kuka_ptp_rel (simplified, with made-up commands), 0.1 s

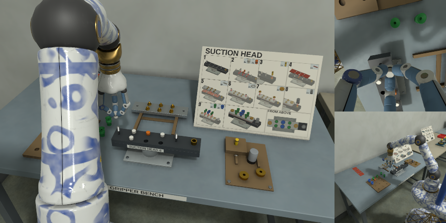R joints -3 26 -1 92 1 62 54, 544 25 988, 0 1 -100, 62 -78 0, 9, tips 0 -13 146, 10 6 146, -11 6 146. Torso joints 515. Base. Camera -140 -131 1494, 81 -1 -59, -1 -100 1

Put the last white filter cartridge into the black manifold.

PTP_REL {A1 2.24, A2 -1.39, A3 -0.40, A4 2.16, A5 0.10, A6 -0.74, A7 -3.70}
GRIP(0.0)
